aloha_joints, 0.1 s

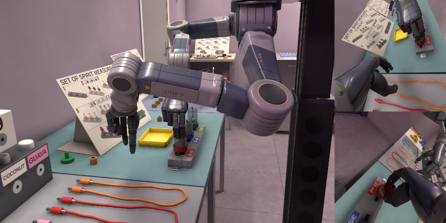R joints -5 81 -107 90 78 -36 4, 299 196 99, 1 0 -100, -9 100 0, 37, tips 15 21 124, 24 72 125, 6 74 125, -10 41 56, -22 42 51. L joints 91 58 -74 89 91 -89 -67, 392 392 133, 0 0 -100, -50 87 0, 46, tips 15 -16 124, 24 -77 125, 6 -77 125, -10 -40 66, -22 -39 60. Torso joints 658. Base. Camera 98 1115 447, 24 -93 -28, -97 -24 -4
[1.582, 1.012, -1.296, 1.556, 1.587, -1.546, -1.163, 0.48, 0.015, -0.016, 0.124, 0.024, -0.077, 0.125, 0.006, -0.077, 0.125, -0.010, -0.040, 0.066, -0.022, -0.039, 0.060, -0.089, 1.419, -1.861, 1.569, 1.357, -0.634, 0.072, 0.39, 0.015, 0.021, 0.124, 0.024, 0.072, 0.125, 0.006, 0.074, 0.125, -0.010, 0.041, 0.056, -0.022, 0.042, 0.051, 0.658, 0.000, 0.000, 0.000]

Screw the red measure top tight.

[1.583, 1.011, -1.297, 1.557, 1.586, -1.545, -1.162, 0.48, 0.015, -0.016, 0.124, 0.024, -0.078, 0.125, 0.006, -0.077, 0.125, -0.010, -0.040, 0.065, -0.021, -0.039, 0.060, -0.099, 1.394, -1.855, 1.655, 0.988, -0.736, 0.609, 0.23, 0.017, 0.038, 0.121, 0.023, 0.064, 0.124, 0.005, 0.065, 0.123, -0.011, 0.043, 0.055, -0.021, 0.042, 0.051, 0.658, 0.000, 0.000, 0.000]
